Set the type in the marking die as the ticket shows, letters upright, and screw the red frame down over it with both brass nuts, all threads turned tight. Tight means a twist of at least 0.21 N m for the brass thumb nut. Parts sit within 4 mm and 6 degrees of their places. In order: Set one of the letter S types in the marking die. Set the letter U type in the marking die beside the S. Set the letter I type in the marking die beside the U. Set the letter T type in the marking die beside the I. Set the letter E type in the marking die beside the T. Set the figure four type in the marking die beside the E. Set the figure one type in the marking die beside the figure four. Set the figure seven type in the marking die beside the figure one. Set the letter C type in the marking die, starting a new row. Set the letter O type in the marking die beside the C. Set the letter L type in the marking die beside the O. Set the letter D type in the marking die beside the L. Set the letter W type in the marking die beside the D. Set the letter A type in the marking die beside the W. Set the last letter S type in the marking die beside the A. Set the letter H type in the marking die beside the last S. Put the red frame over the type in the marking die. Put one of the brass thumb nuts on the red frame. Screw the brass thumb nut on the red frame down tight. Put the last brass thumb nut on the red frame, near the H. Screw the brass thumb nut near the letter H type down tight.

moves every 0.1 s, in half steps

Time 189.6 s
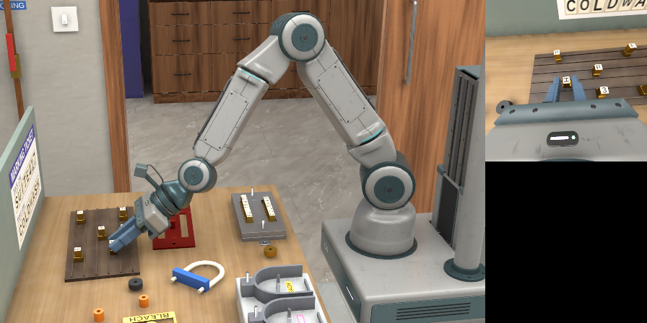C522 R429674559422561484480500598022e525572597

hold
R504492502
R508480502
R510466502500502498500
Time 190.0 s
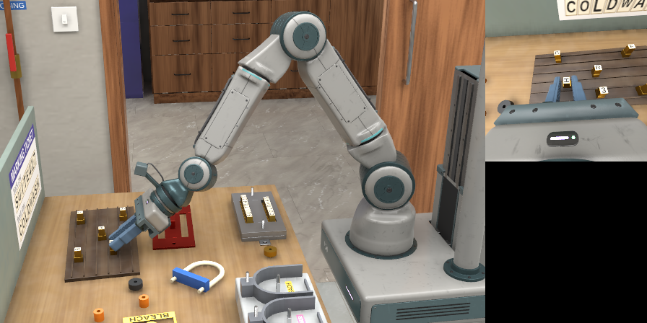C522 R429672559422561484480500598021e527571596

R506458502502502494500
R502466502502500488500
R498482500502500486500
R496500500502500484500
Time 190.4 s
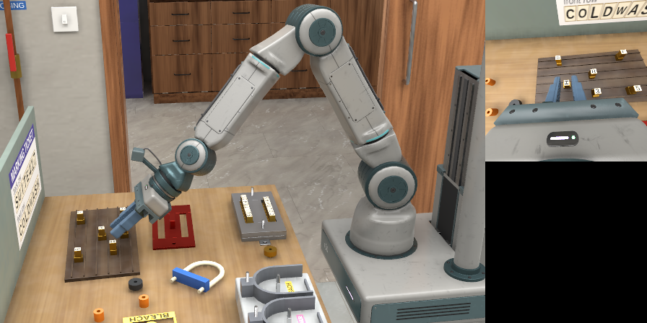C522 R430666560426565485481500598021e534567591

R496504498504500484500
R496502500502500484500
R498496498502500484500
R496496502502500486500e512514418
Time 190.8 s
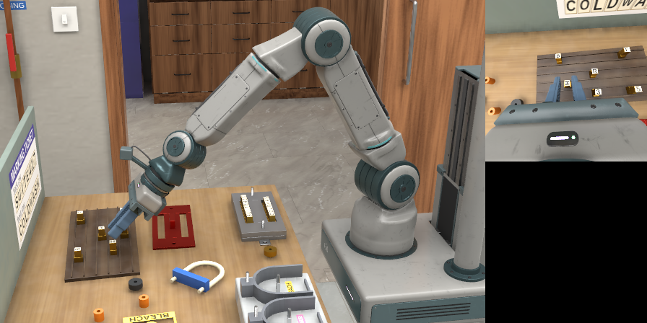C522 R429666559435575486480501598021e536568576

R496494500504500486500
R494500500507500474500e492528430
R492504502509500454500
R490506502513502442500
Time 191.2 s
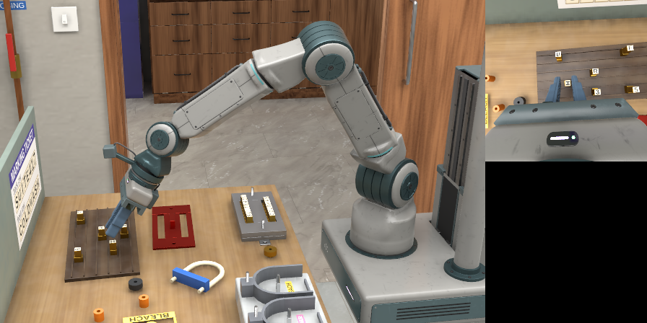C522 R429666559446584488480501598021e534574561

R492504502513502436500
R496502500513502438500
R496502502511500442500
R498502498507500458500
